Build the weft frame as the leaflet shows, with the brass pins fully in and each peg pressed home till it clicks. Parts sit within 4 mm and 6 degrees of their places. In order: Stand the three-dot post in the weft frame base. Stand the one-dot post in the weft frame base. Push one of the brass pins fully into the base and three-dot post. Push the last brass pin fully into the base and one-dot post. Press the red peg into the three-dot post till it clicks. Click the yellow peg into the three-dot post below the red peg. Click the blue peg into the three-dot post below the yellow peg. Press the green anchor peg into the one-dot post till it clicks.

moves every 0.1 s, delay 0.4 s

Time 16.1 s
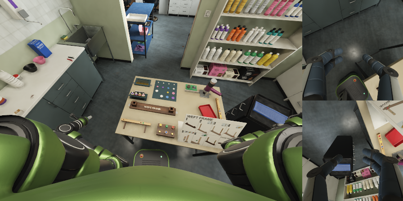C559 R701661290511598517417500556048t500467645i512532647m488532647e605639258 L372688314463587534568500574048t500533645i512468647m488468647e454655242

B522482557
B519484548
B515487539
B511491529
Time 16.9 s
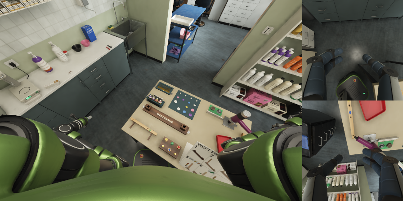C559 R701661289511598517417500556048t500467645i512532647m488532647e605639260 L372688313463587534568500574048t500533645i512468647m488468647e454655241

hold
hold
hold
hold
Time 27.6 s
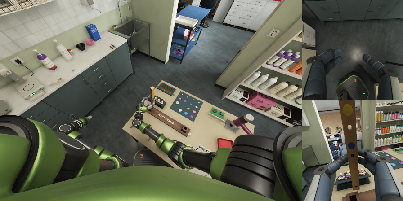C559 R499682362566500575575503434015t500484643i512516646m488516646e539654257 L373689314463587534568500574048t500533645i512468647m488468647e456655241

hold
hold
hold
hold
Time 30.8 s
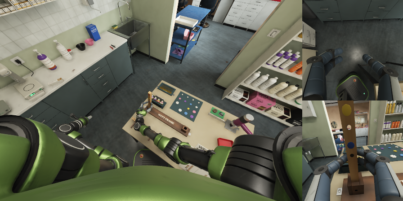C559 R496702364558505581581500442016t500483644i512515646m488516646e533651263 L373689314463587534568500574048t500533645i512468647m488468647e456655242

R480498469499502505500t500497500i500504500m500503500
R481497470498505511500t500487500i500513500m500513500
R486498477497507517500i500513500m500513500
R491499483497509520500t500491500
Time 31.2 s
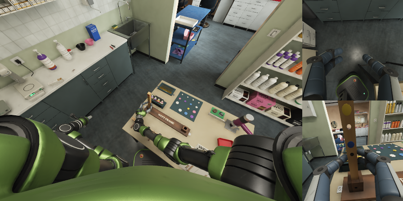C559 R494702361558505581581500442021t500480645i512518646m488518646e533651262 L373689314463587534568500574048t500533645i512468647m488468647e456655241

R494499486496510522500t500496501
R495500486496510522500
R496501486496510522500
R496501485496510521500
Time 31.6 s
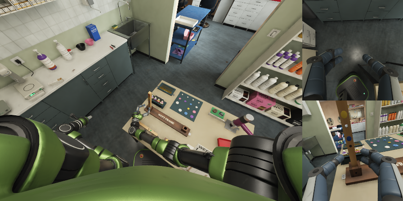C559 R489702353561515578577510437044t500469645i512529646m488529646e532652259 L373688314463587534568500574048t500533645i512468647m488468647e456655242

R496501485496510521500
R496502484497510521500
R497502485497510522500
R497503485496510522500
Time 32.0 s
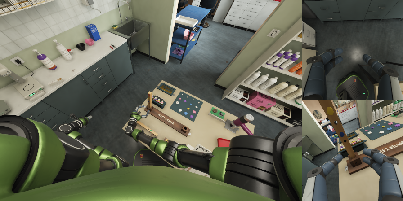C559 R487703348563535569565525428049t500466646i512532646m488532646e531652258 L373689314463587534568500574048t500533645i512468647m488468647e456655241

R498503485496510522500
R498504484496510521500
R499504484496510521500
R498505485496510522500
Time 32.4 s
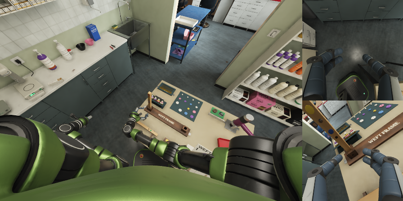C559 R485704343559554560548536420049t500466646i512532646m488532646e532652257 L373689314463587534568500574048t500533645i512468647m488468647e456655241

R499505485496510522500
R500506485497510522500
R500506485497510521500
R500507486496509521500
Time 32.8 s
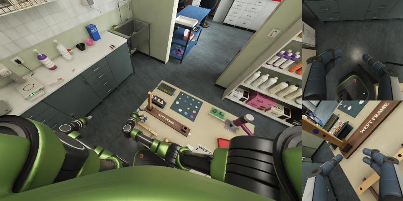C559 R484706337550570550529541414049t500466646i512532646m488532646e535653255 L373689314463587534568500574048t500533645i512468647m488468647e456655241

R500507486496509521500
R501507486496510522500
R501508486496510522500
R501508487496510522500
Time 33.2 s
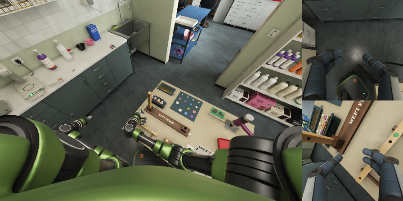C559 R483709332535584542508542410049t500466646i512532646m488532646e539654253 L373689314463587534568500574048t500533645i512468647m488468647e456655241

R501509488496510521500
R501509489496510521500
R501509489496510521500
R502510490497509522500
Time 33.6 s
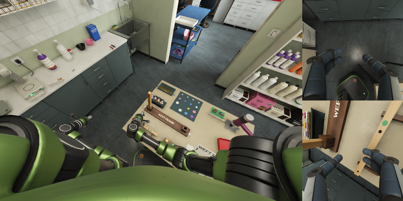C559 R482712328517592535487537408049t500466646i512532646m488532646e544655251 L373689314463587534568500574048t500533645i512468647m488468647e456655241

R502510491497509522500
R503511491496510522500
R502511492496510522500
R502511494496509521500
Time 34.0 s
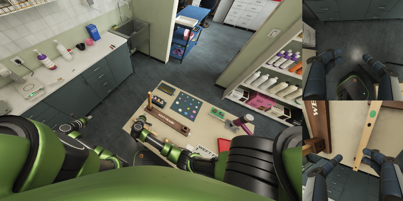C559 R482715324497596529468527409049t500466646i512532646m488532646e550656248 L373689314463587534568500574048t500533645i512468647m488468647e456655241

R502511495497508519500
R501511496498507515500
R501512496498505511500
R501509497499503506500
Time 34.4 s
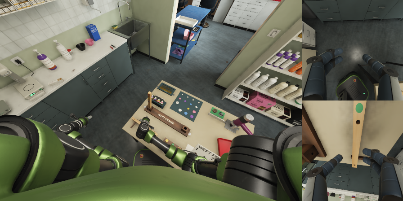C559 R482719322476593526453512413049t500466646i512532646m488532646e556656244 L373688314463587534568500574048t500533645i512468647m488468647e456655242

hold
R501502499
hold
hold
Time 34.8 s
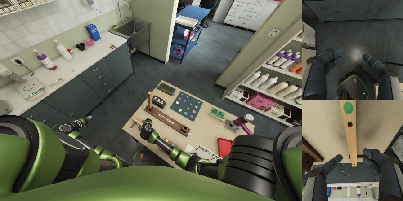C559 R481723321462589526445501416049t500466646i512532646m488532646e560656241 L373688314463587534568500574048t500533645i512468647m488468647e456655242

hold
R501509499500500501500t500509500i500492500m500492500
R501518499t500512500i500488500m500488500
R501522499t500513499i500488500m500488500
R501519499t500513500i500488500m500488500
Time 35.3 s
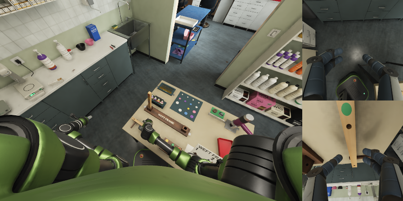C559 R482724321461588526444500417049t500466646i512532646m488532646e561656240 L373688314463587534568500574048t500533645i512468647m488468647e456655241

R500513499
R500507500t500508497i500494498m500495498
R500504499t500519490i500486494m500486494
Rt500529482i500478489m500477489
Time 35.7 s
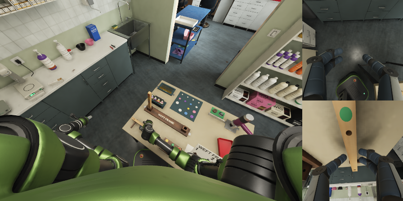C559 R482729320461588526444500417025t500479645i512521647m488521646e560656241 L373688314463587534568500574048t500533645i512468647m488468647e456655242

Rt500529482i500477489m500476489
R501501499t500530483i500475489m500475489
Rt500529484
R501500499
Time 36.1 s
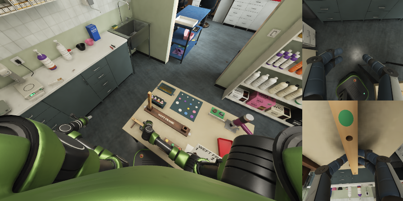C559 R482732321460588526444500417016t500484644i512517646m488517646e559656242 L373688314463587534568500574048t500533645i512468647m488468647e456655242

R501496499
R501490499
R501479499
R500469499
R501462499
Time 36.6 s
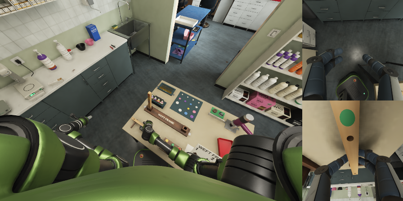C559 R481732321460588526445500417015t500485644i512517646m488517646e559656242 L373688314463587534568500574048t500533645i512468647m488468647e456655242

R501458499
R501456499
R501457499
R501464499
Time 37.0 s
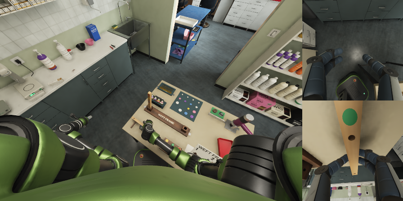C559 R482727321461588526444500417015t500485643i512517646m488517646e560656241 L373688314463587534568500574048t500533645i512468647m488468647e456655241

R501472499
R500483499
R500490499
hold
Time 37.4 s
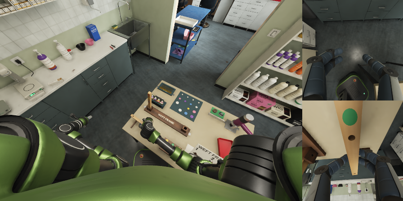C559 R482712321461588526444500417015t500485643i512517646m488517646e562656239 L373688314463587534568500574048t500533645i512468647m488468647e456655242

hold
R501499499
Rt500528485i500474488m500474488
hold
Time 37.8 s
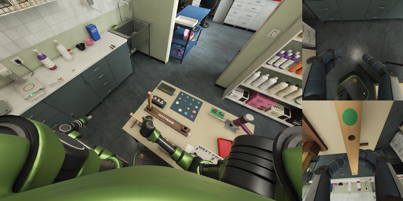C559 R482705321461588526444500417015t500485643i512517646m488517646e563656239 L373688314463587534568500574048t500533645i512468647m488468647e456655241

hold
B499501497
B496506487
B492513473
B488519460
B485524448
B483529439
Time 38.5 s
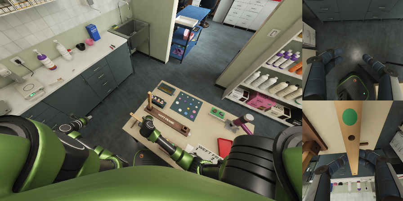C559 R482705321461588526444500417015t500485643i512517646m488517646e562656239 L373688314463587534568500574048t500533645i512468647m488468647e456655241

B481533432
B480534427
B480535425
B481534428
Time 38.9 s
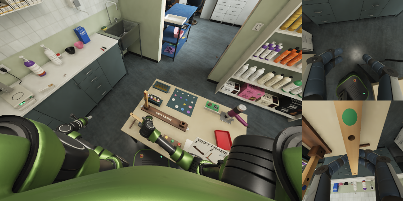C559 R481705320460588526445499417015t500485643i512517646m488517646e562656238 L372688314463587534568500574048t500533645i512468647m488468647e455655241

B482532433
B484528439
B486523448
B489518461
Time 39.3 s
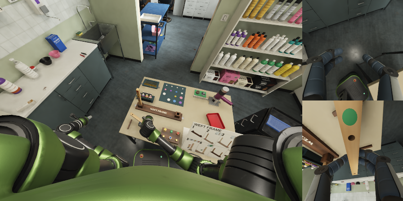C559 R482705321461588526444500417015t500485643i512517646m488517646e563656239 L373688314463587534568500574048t500533645i512468647m488468647e456656242

B492512474
B496505488
hold
Rt500527486i500474487
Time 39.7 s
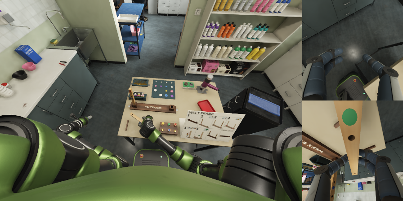C559 R482705321461588526444500417015t500485643i512517646m488517646e563656240 L373689314463587534568500574048t500533645i512468647m488468647e457656242

hold
hold
hold
hold
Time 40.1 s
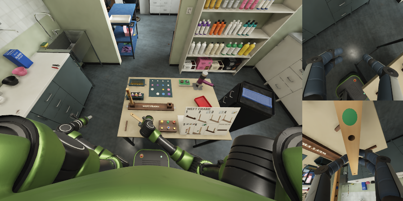C559 R482705321461588526444500417015t500485643i512517646m488517646e564656239 L373689314463587534568500574048t500533645i512468647m488468647e457655242

hold
hold
hold
R503493500504497500500 L503506501500496498500
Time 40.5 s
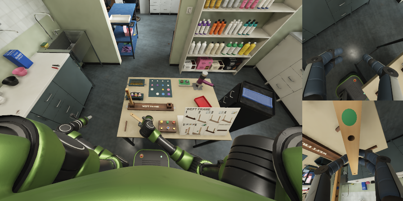C559 R482705320460588526445500417015t500485644i512517646m488517646e562656239 L373688314463587534568500574048t500533645i512468647m488468647e456655241

R505488501508494499500 L504513504501492495500
R507485503512490497500 L507523509502487491500
R508485504514488495500 L510529514504484489500
R510486505516486494500 L515534522505482488500
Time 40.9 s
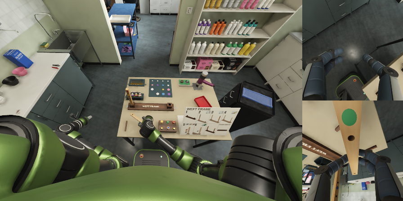C559 R482705321461588526444500417015t500485644i512517646m488517646e563656239 L373688314463587534568500574048t500533645i512468647m488468647e456655242

R512486506517486493500 L519537528506482487500
R514487508517486491500 L524539535508482487500
R515487510517486490500 L528539539510482488500
R517487511517487489500t500527487i500473487m500473487 L532538542511483489500
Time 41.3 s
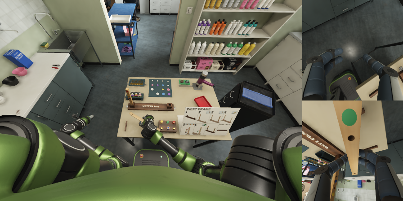C559 R483701322460586532453511412015t500485644i512517646m488517646e566655236 L375695317467589531558493582048t500533645i512468647m488468647e456655241

R518487512517488489500 L535536543512484490500
R520488513516489488500 L537532543514484492500
R521488514516489487500 L539528541515483494500
R523488515516490486500 L538522534515482495500
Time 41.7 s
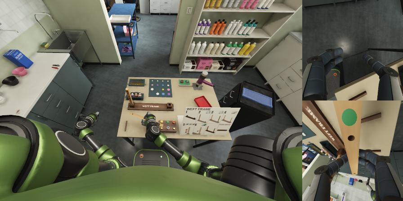C559 R488696325462583542470532410015t500485644i512517646m488517646e571654232 L382708328474591532537479591048t500533645i512468647m488468647e455655239

R524488516516491485500 L536515526515481496500
R525488517516491484500 L532508513514480497500
R526489518515492484500 L529502502513480498500
R526489518514493483500 L526496488511479497500
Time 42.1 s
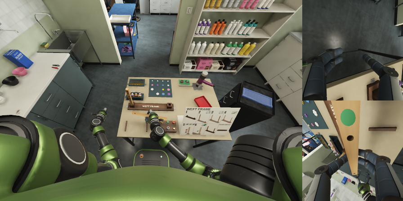C559 R494692330467578553488552415016t500484644i512516646m488517646e574653228 L394720343476588540516463591048t500533645i512468647m488468647e453655237

R527489519514493482500 L524492476509479495500
R527490519513493481500 L523488463507479492500
R528490519513494481500 L523487454506480489500
R528491519512494481500 L524486446506482486500
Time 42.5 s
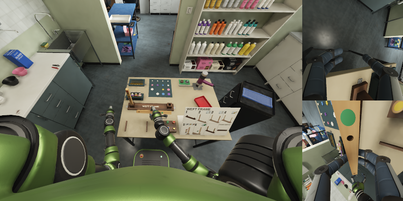C559 R502688336474573563508567426016t500484644i512516646m488517646e574652223 L405724350469582548494448585048t500533645i512468647m488468647e451655233

R528492520511494480500 L524485442505484484500
R527492520510494479500 L523483439505486483500
R527492520510495479500 L522481439504487482500
R526493520509495479500 L520480442504488482500
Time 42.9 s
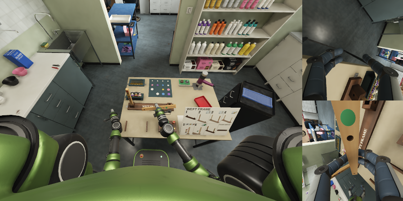C559 R512685344484567573529574439016t500484644i512516646m488517646e571652220 L413721340464580547470442576048t500533645i512468647m488468647e449653222

R526495520508494479500 L518480447503490483500
R525496519506494478500 L514483456502492486500
R524498518505494478500 L509486467501495489500
R523499518505493478500 L505492481501497493500
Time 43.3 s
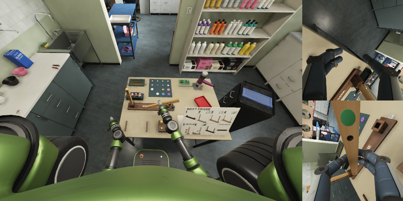C559 R521682351494560580550571451016t500484644i512516646m488517646e566652219 L421715321472584547446446565048t500533645i512468647m488468647e445645203

R523500517504493478500
R522500516503492478500
R520501515502492478500
R518501514501491478500
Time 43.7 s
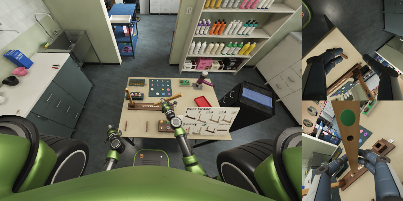C559 R530680358502553585570560461016t500484644i512516646m488517646e562653221 L427709305482586547431455557048t500533645i512468647m488468647e437636190

R517503512501491479500
R515504511500490479500 L500499499
R514505509499490479500
R512505508498490480500
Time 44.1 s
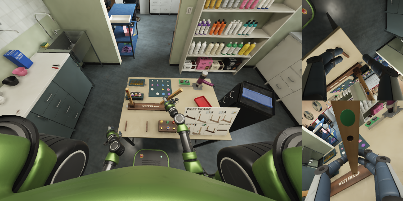C559 R537680364507548588586541470016t500484644i512516646m488516646e558654225 L427709303485587548429457556048t500533645i512468647m488468647e436634188

R510506507498490482500
R507509505497492486500
R505510503497494490500
R503507501
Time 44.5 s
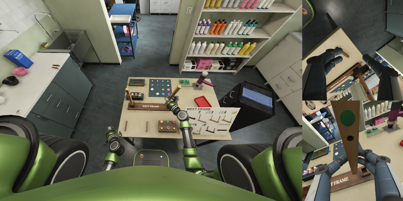C559 R543682368509545589597518481016t500484644i512516646m488516646e556655229 L427709302484587548429457556048t500533645i512468647m488468647e436634188

R501504500
R500501500499499499500
R500500500
hold
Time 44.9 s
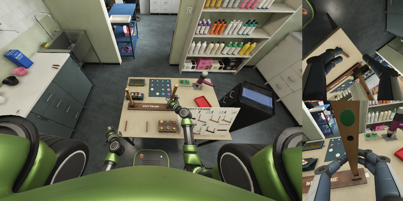C559 R545685370508546588600500491016t500484644i512516646m488516646e556656233 L427708302484587548429457556048t500533645i512468647m488468647e436634188

hold
hold
hold
L501500500
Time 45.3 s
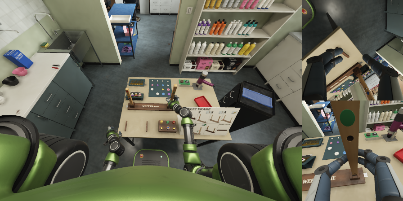C559 R546686370508547588600497493016t500484644i512516646m488516646e556656234 L427708302484587548429457556048t500533645i512468647m488468647e436634188

R499500500
hold
L501500500
hold
R500499499501500500500
hold
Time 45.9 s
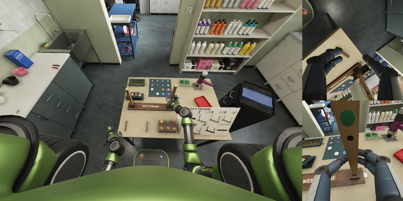C559 R545686370508547588600497493016t500484644i512516646m488516646e556656234 L428709303484587548429457556048t500533645i512468647m488468647e435634188

R500500499
R501504499500499501500
R501508499499498502500
R501510499
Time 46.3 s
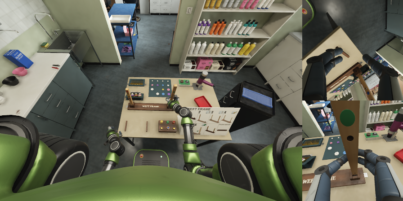C559 R545686371508547588600497493016t500484644i512516646m488516646e556656234 L428709303484587548429457556048t500533645i512468647m488468647e435635188

R501512500
R501516500500499500500
R501521499
R500524499
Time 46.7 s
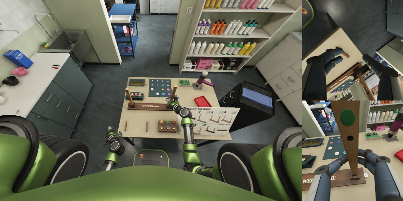C559 R545687370507547588600498494016t500484644i512516646m488516646e556656234 L428709303484587548429457556048t500533645i512468647m488468647e435635188

R500524499
R500520500
R500516499
R500510499
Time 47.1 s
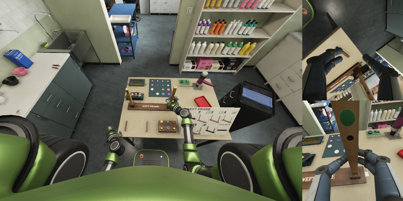C559 R546692371505547588600499495016t500484644i512516646m488516646e555656235 L428709303484587548429457556048t500533645i512468647m488468647e435635188

R500506499
hold
hold
hold
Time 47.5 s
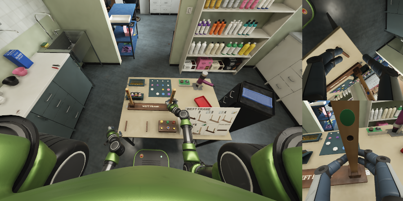C559 R546700370505547588600499495016t500484644i512516646m488516646e556656236 L428709303484587548429457556048t500533645i512468647m488468647e435635188

Rt500514494i500486494m500486494 Lt500498500i500502500m500502500
R500500499t500499500i500499500m500499500 Lt500490498i500508499m500508499
R500498495t500499500i500501500m500501500 Lt500497500i500502500m500502500
R499494488t500498500i500503500m500503500 Lt500489497i500509498m500509498
R499489478500499498500t500498500i500504500m500504500 Lt500502501i500499500m500499500
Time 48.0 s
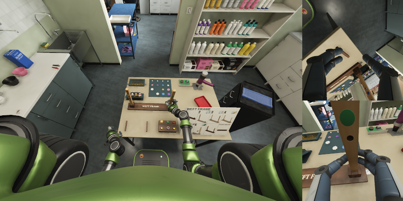C559 R546701371505547588600499495016t500484644i512516646m488516646e556656237 L428709303484587548429457556048t500533645i512468647m488468647e435635188

R498485470501498495500t500492500i500508500m500508500 Lt500503501
R498486468501494489500t500489500i500510500m500510500
R497489470501491484500t500490500i500509500m500509500 L501498499i500498501m500498501
R496493473501489481500t500494500 L507490500499501496500
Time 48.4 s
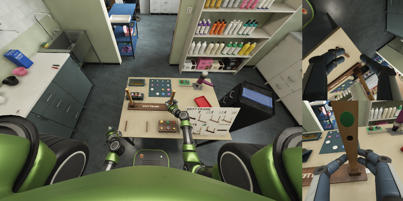C559 R545700368505547588600499495021t500481645i512519646m488519646e555656235 L428709303484587547429457556033t500524644i512475646m488475646e435635188

R495497474502488480500t500498501 L516483502499502492500
R494499472502487481500t500499501 L533479504498504487500
R494500471501486481500 L549481506498506484500
R494500469501486481500 L560486506497506483500
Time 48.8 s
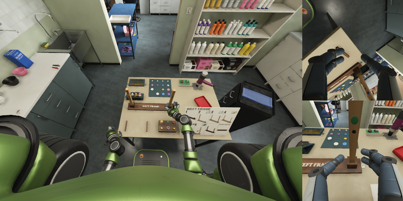C559 R545696358505546589599485502042t500470645i512529646m488529646e555654225 L428708303485587548429457556041t500529645i512472646m488472646e435635188

R495501468501486481500 L565491507497506484500
R496501466501486481500 L567495507497505485500
R497500465501486481500 L568498507498505486500
R499500464501486481500 L569501507498505486500
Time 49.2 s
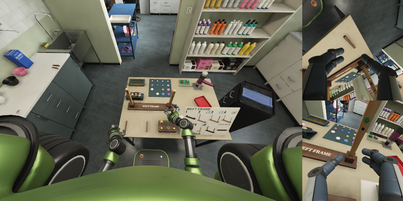C559 R542695349501543590592463516045t500468646i512530646m488530646e555652217 L440702304500589546426469560041t500529645i512471647m488471647e427634189

R501500463501486481500 L569503507498505487500
R503500462501487481500 L569505506498504487500
R504499461501487480500 L568506506497504487500
R505498460500487480500 L567508506497504486500
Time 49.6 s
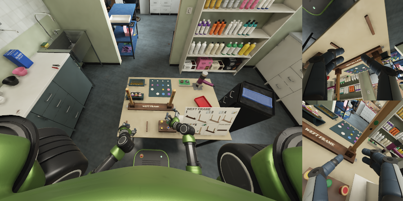C559 R541696337496542591577443530045t500468646i512530646m488530646e555649208 L463700307518588544426483565041t500529645i512471647m488471647e412639205

R506498460499487480500 L567510507497505486500
R507498461499487480500 L566514507498505485500
R507498463499487481500 L565516507498506485500
R507499467499487481500 L559520506498506484500
